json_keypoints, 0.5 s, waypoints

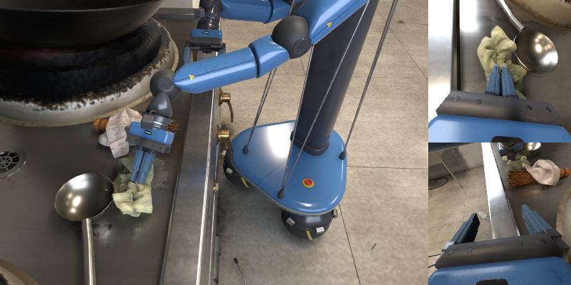R 404 -149 838, 66 56 -50, 65 -76 0, 94. L 759 30 782, 67 30 -68, 48 -87 9, 8. Camera 943 500 1379, -47 -52 -71, -74 67 0
{"right": {"points": [325.1, -216.4, 897.8, 366.8, -105.6, 837.6, 441.1, -192.1, 837.7]}, "left": {"points": [679.0, -5.9, 863.4, 765.8, 18.2, 783.0, 752.4, 42.4, 780.5]}}

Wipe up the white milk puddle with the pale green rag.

{"right": {"points": [325.6, -216.1, 897.5, 367.3, -105.3, 837.3, 441.5, -191.8, 837.5]}, "left": {"points": [685.4, 21.0, 859.6, 770.5, 46.7, 778.0, 758.3, 68.5, 776.0]}}
